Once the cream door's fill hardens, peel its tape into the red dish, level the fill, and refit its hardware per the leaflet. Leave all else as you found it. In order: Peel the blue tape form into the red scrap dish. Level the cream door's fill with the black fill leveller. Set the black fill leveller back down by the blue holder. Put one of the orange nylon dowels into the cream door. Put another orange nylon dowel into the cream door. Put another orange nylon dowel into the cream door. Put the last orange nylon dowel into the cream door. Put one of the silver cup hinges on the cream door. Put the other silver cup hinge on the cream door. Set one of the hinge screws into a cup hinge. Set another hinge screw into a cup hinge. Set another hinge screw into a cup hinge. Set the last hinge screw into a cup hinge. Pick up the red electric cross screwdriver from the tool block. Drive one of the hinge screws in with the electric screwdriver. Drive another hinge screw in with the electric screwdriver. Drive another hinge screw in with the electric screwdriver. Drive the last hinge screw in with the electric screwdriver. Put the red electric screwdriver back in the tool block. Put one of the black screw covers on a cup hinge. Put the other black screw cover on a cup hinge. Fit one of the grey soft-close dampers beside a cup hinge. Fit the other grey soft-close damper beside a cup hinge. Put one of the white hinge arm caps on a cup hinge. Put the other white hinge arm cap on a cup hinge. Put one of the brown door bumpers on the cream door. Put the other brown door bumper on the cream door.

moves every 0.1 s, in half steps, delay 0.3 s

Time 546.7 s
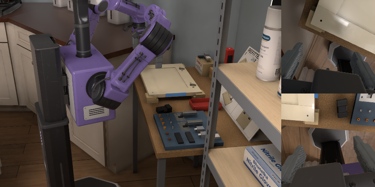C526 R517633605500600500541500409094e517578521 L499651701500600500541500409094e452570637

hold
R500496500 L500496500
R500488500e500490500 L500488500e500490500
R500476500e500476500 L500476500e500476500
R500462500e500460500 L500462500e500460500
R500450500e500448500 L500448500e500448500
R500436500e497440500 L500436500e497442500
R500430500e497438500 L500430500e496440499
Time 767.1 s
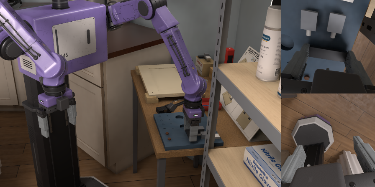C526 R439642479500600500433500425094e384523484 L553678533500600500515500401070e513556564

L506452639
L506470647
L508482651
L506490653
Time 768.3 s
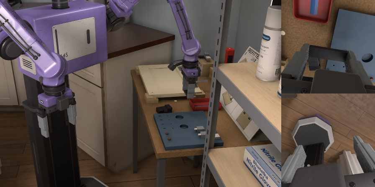C526 R439642479500600500433500425094e384523484 L557663596500600499515499401070e521533603

L506502653
L506502653
L506500653
L506500653
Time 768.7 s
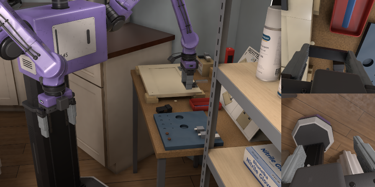C526 R439642479500600500433500425094e384523484 L558663619500600499515499401070e522532619

L506500653501498501500
L508500654
L508500654e493524569
L505500654e499528552
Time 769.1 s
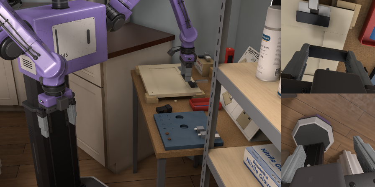C526 R439641479500600500433500425094e384523484 L559663642500600499515499401070e521534634

L506500653e509532537
L506500653e514538531
L509498653e520544528
L506500653e526552528
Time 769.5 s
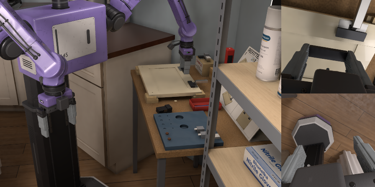C526 R439641479500600500433500425094e384524484 L560664665499600499516499401070e520538644

L508502651e528560528
L506506644e526568534
L506516619
L505524586
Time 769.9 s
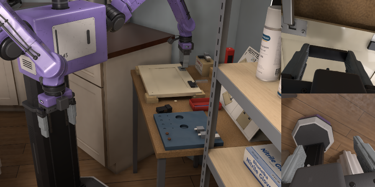C526 R439641479500600500433500425094e384523484 L562664688499600499516499401070e524546648

L503524551
hold
hold
hold
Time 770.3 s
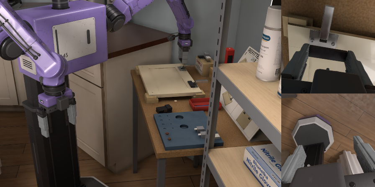C526 R439641479500600500433500425094e384524484 L562666704499600499516500401070e526555654

L500500500
hold
L499502501
L494514500500502500500
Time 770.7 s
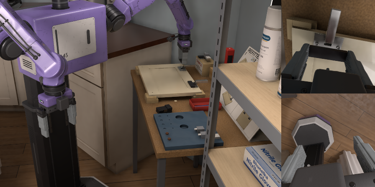C526 R439642479500600500433500425094e384524484 L563667705500600500516500401070e526556655

L490528499
L486540497
L484542499
L489534500
L493526501
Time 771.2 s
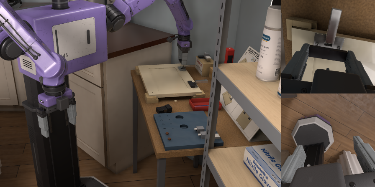C526 R439642479500600500433500425094e384524484 L562670705500600500515500401070e526558656

L497518500
L500516500
L500516500
L500516500
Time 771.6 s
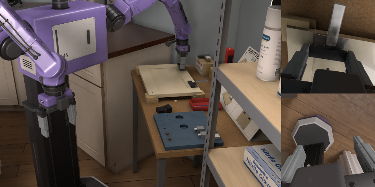C526 R439641479500600500433500425094e384524484 L560675705500600500515500401070e526560657

L500516500
L500514500
L500520500
L500524500
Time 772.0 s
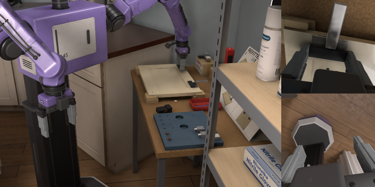C526 R439641479500600500433500425094e384523484 L560677705500600500515500401070e526562658

hold
hold
hold
L499510501
